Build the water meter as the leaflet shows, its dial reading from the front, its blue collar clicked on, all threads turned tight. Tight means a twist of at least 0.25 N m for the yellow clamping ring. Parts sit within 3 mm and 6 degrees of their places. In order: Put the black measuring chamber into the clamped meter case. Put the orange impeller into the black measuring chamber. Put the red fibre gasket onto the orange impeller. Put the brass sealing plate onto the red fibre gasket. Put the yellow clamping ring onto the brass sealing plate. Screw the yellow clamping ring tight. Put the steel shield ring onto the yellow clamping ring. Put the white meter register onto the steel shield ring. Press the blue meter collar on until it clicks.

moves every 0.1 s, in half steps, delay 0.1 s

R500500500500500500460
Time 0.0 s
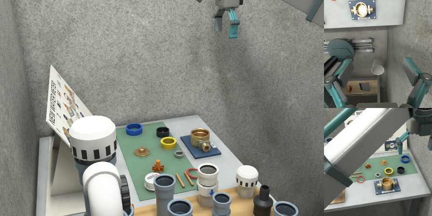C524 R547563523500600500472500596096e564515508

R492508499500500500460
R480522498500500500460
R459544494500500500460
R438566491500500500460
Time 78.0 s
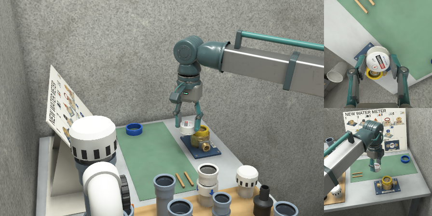C524 R519621485500600499405500532047e541566474

R557504580502444499500
R541508557502460499500
R523516535502476499500
R512522518
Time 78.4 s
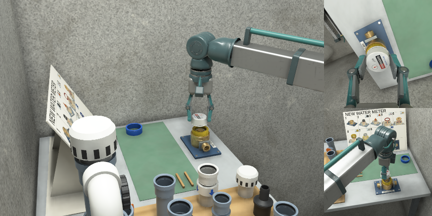C524 R526621496500600500400500507047e547566482

R505518509
hold
R500504500
hold
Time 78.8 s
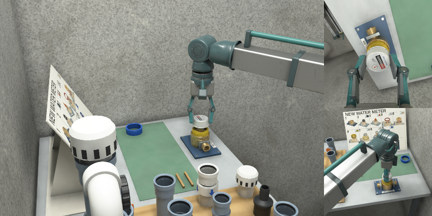C524 R528624497500600500400500504047e548569484

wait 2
R500502500
R500506500
R500510500
R500514500
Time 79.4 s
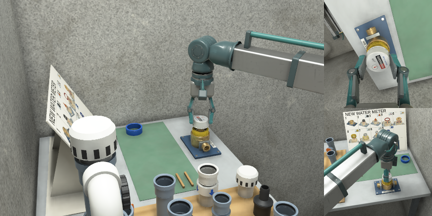C524 R528625497500600500400500504047e548570484

R499514498
R499514498
R502510499
R502506499
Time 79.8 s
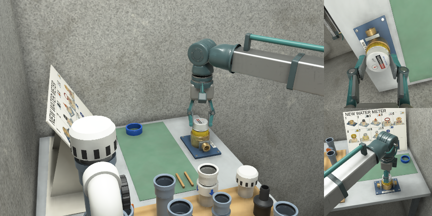C524 R527627497500600500400500504047e548571484

hold
R500502500
hold
hold
R500502500498500501510
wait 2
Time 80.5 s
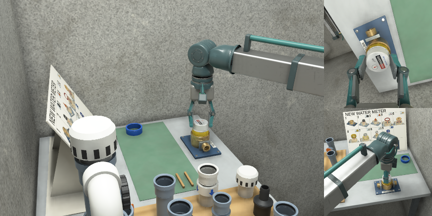C524 R528627497500600499400500504047e548572484

hold
hold
hold
hold
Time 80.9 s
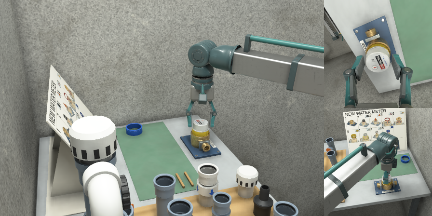C524 R528628497500600499400500504058e549572484

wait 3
R498482501
R496464501
R483452508500508500500
R466452515500518500517
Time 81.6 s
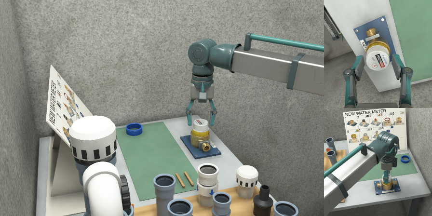C524 R527624497500600499400500504058e548568484

R437468528500538500500
R415486538500554500500
R394502547502570499500
R381508553502576499500
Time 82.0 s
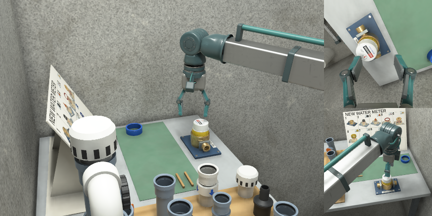C524 R517619502500600499403500525075e536565490

R373510556500580500500
R372510558501582502500
R370512559501582502500
R372512558500582500500
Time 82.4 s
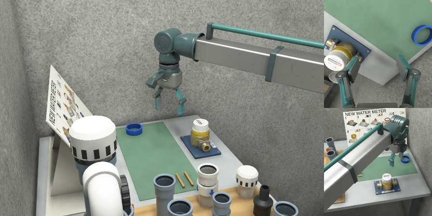C524 R497621510500600500423500564075e516566499

R379516554500586500500
R393524548500586500500
R412542538501564502500
R431560530
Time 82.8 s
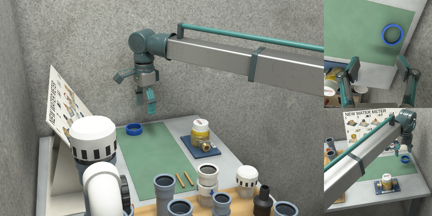C524 R478624519500600500460500592075e498569507

R458564518
R478558510
R493540503500502500500
hold
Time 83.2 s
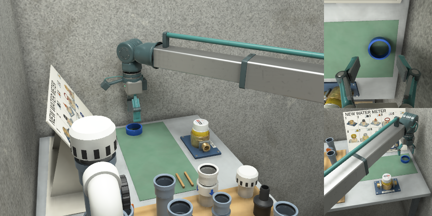C524 R471634522500600500470500595075e493578509

hold
hold
hold
R500512503
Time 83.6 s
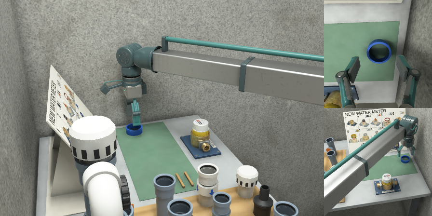C524 R471635522500600500471500596075e493578509

R498524504
R498534504
R500536503
R500534500
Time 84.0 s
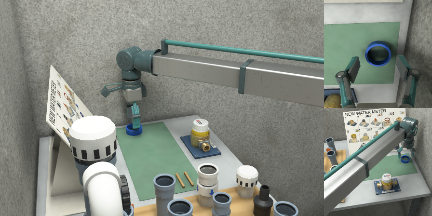C524 R471640523500600500471500596075e493582510

R500530500
R498526501
R498524501
R500516500
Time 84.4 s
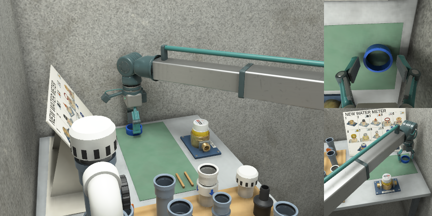C524 R471644523500600500471500596075e493586510

R500510500
hold
R500502500500500500474
hold
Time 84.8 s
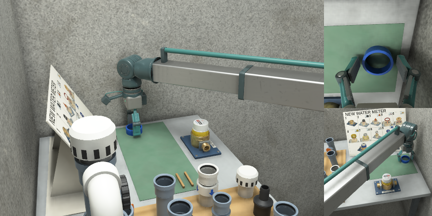C524 R471645523500600500471500596074e493587510

hold
hold
hold
hold
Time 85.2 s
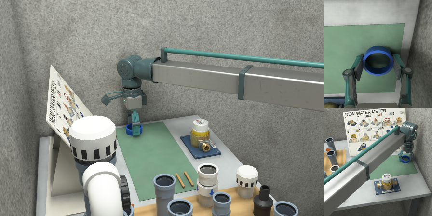C524 R471645523500600500471500596058e493588510

hold
hold
R500482500
R500462500
R500436500
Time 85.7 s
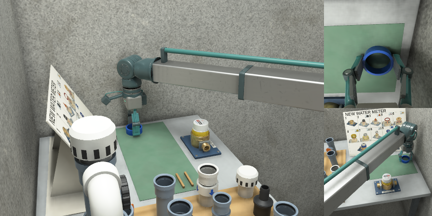C524 R471644523500600500471500596058e493586510

R502416499
R502402499
R507398497
R522406490
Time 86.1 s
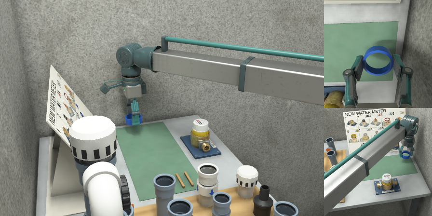C524 R471631523500600500471500596058e493573510

R545418479
R576442467
R602466454
R617486447
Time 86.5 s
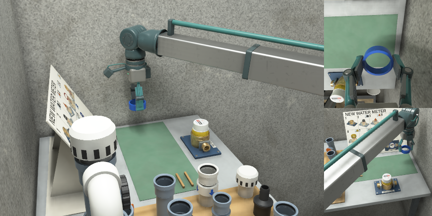C524 R479619519500600500471500596058e503563505

R624494443
R626498442
R628500442
R628502442
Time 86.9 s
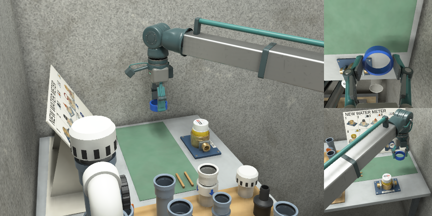C524 R496617511500600500471500596058e518563498

R627502444
R615502448
R602502454
R578506465
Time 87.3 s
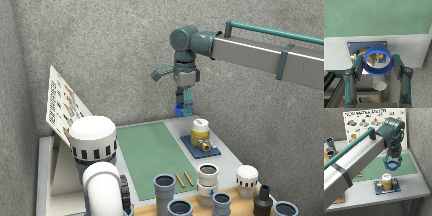C524 R516618502500600500471500596058e538563489

R555510476
R531518485
R515522493
R506518498
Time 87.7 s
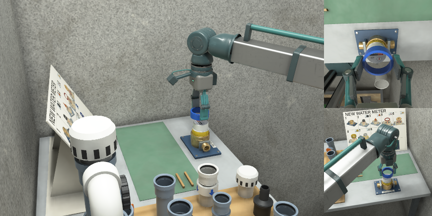C524 R527619497500600500471500596058e549565484

hold
R502504499
hold
hold
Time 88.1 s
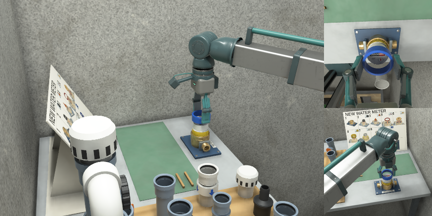C524 R528621497500600500471500596058e549567484

R500502500
R500506500
R498510501
R497512500
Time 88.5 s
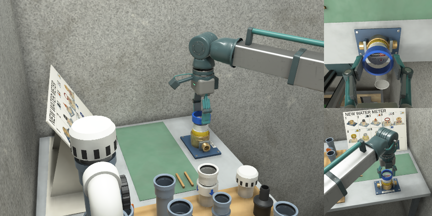C524 R528622497500600500471500596058e549567484

R499514498
R499514498
R500514500
R500514500
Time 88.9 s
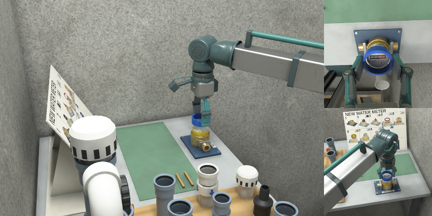C524 R527624497500600500471500596058e549569484

R500514500
R500514500
R500514500
R500514500
